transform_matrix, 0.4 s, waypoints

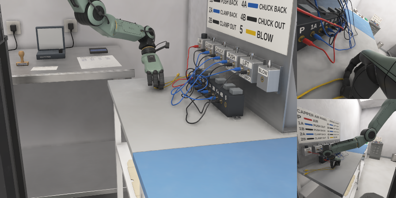R 541 207 -1, 9 0 -100, -4 -100 0, 0, tips 24 47 129, 27 62 131, 8 52 77, -14 50 70. Base. Camera 219 -1326 477, 17 93 -32, 98 -18 -1
matrix: 0.995 -0.036 0.088 0.541 -0.036 -0.999 0.000 0.207 0.088 -0.003 -0.996 -0.001; gripper: 0.000; thumb: 0.024 0.047 0.129; index: 0.027 0.062 0.131; middle: 0.008 0.052 0.077; ring: -0.014 0.050 0.070
base: 0.000 0.000 0.000

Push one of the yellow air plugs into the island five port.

matrix: 0.996 -0.034 0.087 0.506 -0.034 -0.999 0.000 0.175 0.087 -0.003 -0.996 0.006; thumb: 0.022 0.052 0.125; index: 0.026 0.056 0.127; middle: 0.008 0.054 0.075; ring: -0.014 0.052 0.068
